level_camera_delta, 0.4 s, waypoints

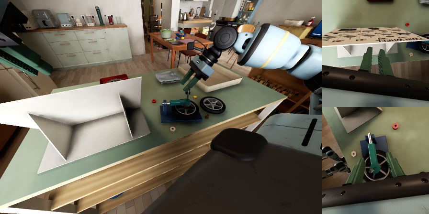R 108 259 420, -54 84 -5, -9 0 100, 48. L -239 86 202, -7 85 52, 99 0 12, 15. Base. Camera 429, 0 68 73, 100 0 0

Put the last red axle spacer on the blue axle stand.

R423527544500486500489 L500501500501501500501 B500500500
